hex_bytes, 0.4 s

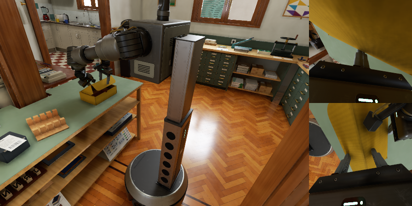R -370 526 1171, -18 98 9, -86 -20 46, 63. L -512 607 1223, 2 83 56, -53 48 -70, 0. Base. Camera 1479, 3 52 85, 100 -5 0

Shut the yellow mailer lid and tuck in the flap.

80081E8A05F28087F58ED800800800800800800FFF800800800
